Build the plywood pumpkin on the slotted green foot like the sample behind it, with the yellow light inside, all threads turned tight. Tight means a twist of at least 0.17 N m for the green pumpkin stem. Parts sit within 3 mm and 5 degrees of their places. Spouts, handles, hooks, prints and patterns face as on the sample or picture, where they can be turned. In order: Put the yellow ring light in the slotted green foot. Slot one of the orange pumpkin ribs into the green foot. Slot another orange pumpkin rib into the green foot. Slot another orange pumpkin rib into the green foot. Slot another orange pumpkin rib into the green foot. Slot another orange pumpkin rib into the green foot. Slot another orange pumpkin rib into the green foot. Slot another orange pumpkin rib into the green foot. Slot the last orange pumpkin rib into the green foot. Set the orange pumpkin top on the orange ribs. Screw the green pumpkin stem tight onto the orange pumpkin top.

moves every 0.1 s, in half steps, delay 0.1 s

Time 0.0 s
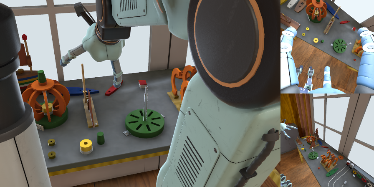C534 R475585415472573562593505536142t500418647i571541647m429541647e525519298

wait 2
B501497500
B502494500
B502491500
B503488500
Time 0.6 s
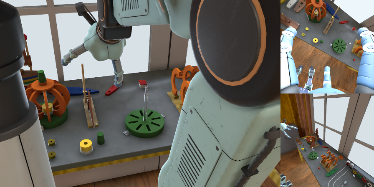C534 R476585416472573562593505536142t500418647i571541647m429541647e526519299

B504486500
B505483500
B505481500
B506478500
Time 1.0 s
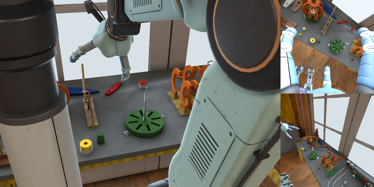C534 R481585422472573562593505536142t500418647i571541647m429541647e531519305

B507476500
B508473500
B508471500
B508469500
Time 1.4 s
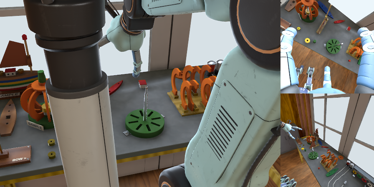C534 R489585431472573562593505536142t500418647i571541647m429541647e539519314

B509467500
B509467500
B510465500
B510463500
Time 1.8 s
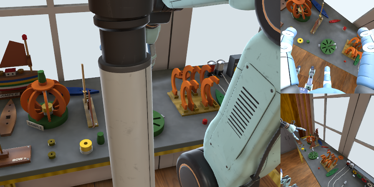C534 R500585443472573562593505536142t500418647i571541647m429541647e549519325

B511462500
B511461500
B511461499
B511460499
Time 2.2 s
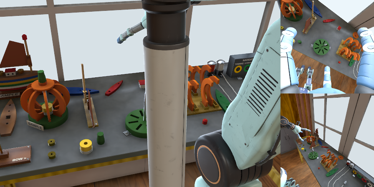C534 R511585455472573562593505536142t500418647i571541647m429541647e561519338

B511460500
B511460500
B511461500
B511461500
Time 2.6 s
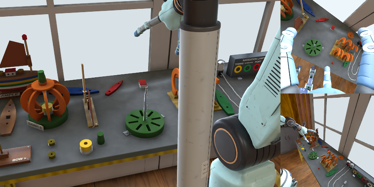C534 R524585470472573562593505536142t500418647i571541647m429541647e573519352

B511461500
B510462500
B510464500
B510465500
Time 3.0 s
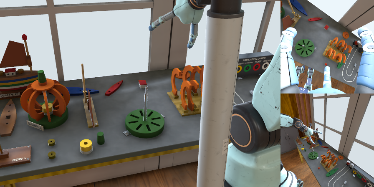C534 R535585482472573562593506536142t500418647i571541647m429541647e584519365

B510466500
B509467500
B508469500
B508471500
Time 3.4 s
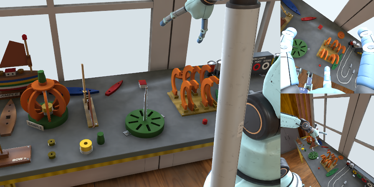C534 R544585493472573562593505535142t500418647i571541647m429541647e594519376

B508473500
B507475500
B506477500
B505480500
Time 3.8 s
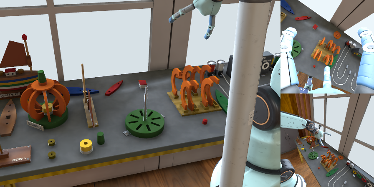C534 R552585502472573562593506535142t500418647i571541647m429541647e601519384

B505483500
B504485500
B503488500
B503491500
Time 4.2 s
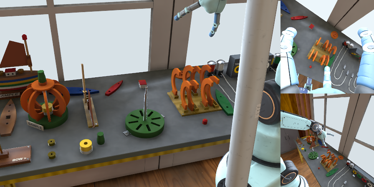C534 R557585507472573562593506536142t500418647i571541647m429541647e606519389

B502494500
B501496500
hold
hold
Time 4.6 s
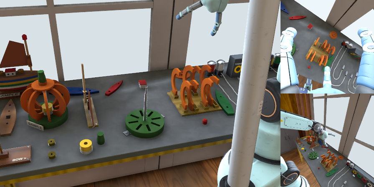C534 R558585508472573562593505536142t500418647i571541647m429541647e607519391

hold
hold
hold
hold
R491506495499496496500t500511500i491495500m509495500
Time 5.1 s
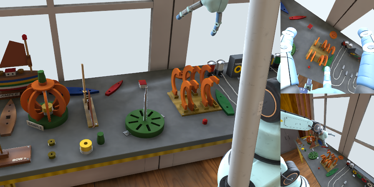C534 R557585508472573562593505536142t500418647i571541647m429541647e607519391

R480516489497488492500t500512500i490494500m510494500
R463530479496478486500t500511500i491495500m509495500
R449542471495470480500t500507499i491495499m509495499
R438550464497462476500t500506500i491495500m509495500
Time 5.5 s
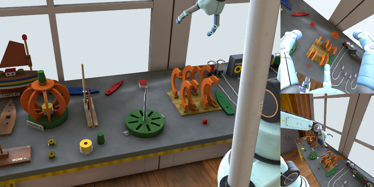C534 R550591504471577556587497549120t500432647i559534647m441534647e609518396

R434552461498458474500t500505500i491495500m509495500
R431552459498456474500t500506500i490494500m510494500
R431552457500454474500t500507500i490494500m510494500
R433552457502454475500t500508500i490494500m510494500
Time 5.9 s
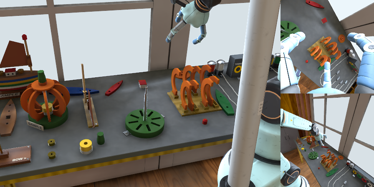C534 R537601496471583547568484571100t500438647i548528647m452528647e608517407

R433552457505454477500t500508500i490494500m510494500
R435550457505454479500t500508500i490494500m510494500
R433552453507454479500t500508500i496498500m504498500
R435552453507456481500t500508500i495497500m505497500
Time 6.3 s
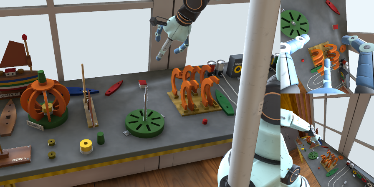C534 R521614486471587540532469589074t500450647i536521647m464521647e601516417

R435554453507454481500t500511500
R437554453508456483500t500503500i494497499m506497499
R439556452508458485500t500514497i480488494m520488494
R441554452508458487500t500504499i495497499m505497499
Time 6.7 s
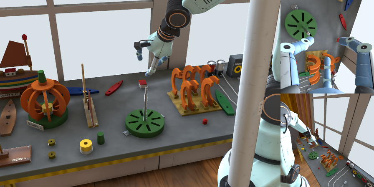C534 R507625476471589537498461592055t500459646i529516646m472516646e589518425

R440554450506458487500t500516496i487492495m513492495
R440552450506460489500t500498502i510506503m490506503
R440554448507462491500t500496502
R442554448507462491500t500493502
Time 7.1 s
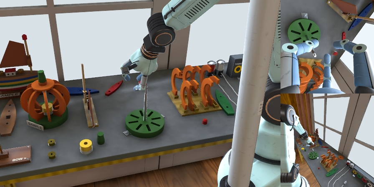C534 R495636466470589533470458586044t500467646i525514645m475514645e574522429

R444552449507464493500
R444554448507464495500m498501500
R444554448505466495500
R444554446505466495500
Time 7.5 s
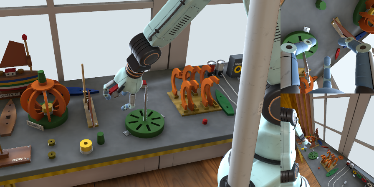C534 R481649454466590529444456570059t500462647i532519647m467519647e559528429

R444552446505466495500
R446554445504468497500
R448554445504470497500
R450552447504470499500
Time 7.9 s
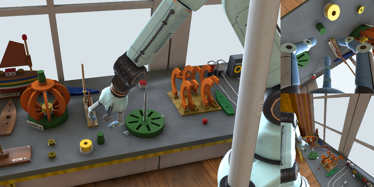C534 R469661442463590524427456553059t500462647i532519647m467519647e545536427

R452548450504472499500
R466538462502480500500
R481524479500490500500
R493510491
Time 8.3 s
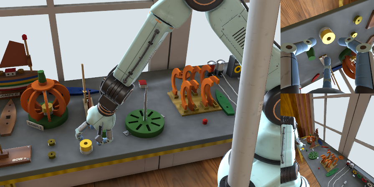C534 R461669434461590520420456541059t500462647i532519647m467519647e537543424

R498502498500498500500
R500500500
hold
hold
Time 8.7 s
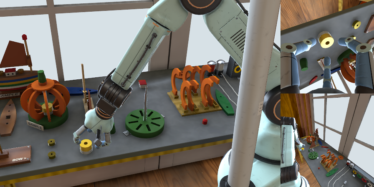C534 R461669433460590520420456540059t500462647i532519647m467519647e536543424

R499508504500500502500
R497520507t500505500i495497500m505497500
R497534507
R497538505t500505500i495497500
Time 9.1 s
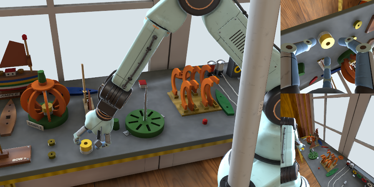C534 R460673434460589520420455540052t500466647i529517647m470517647e534545425

R498534500t500505500i495497500m505497500
R500522500t500505500i495497500m505497500
R500514500t500505500i499500500m505497500
R500508500t500505500m500500499
